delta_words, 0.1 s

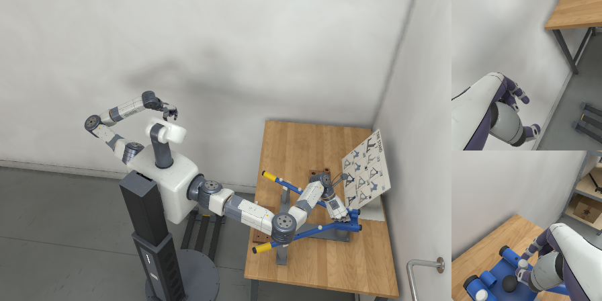R 515 1431 1024, 51 85 12, 19 3 -98, 6, tips 15 31 124, 16 59 126, 7 45 63, -10 43 56, -22 42 51. L -343 1342 1634, 0 100 0, -68 0 -73, 24, tips 15 -19 124, 15 -74 125, 6 -43 74, -10 -40 66, -21 -39 60. Base. Camera 2425, -2 70 72, 100 3 0

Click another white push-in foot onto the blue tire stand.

R right 22 down 10 near 16 cw 5 close 6t501511497i502489496m500500500r500499501l500500500 L right 0 open 1t500500500i499500501m500500499r500500500l500500500 B500500500
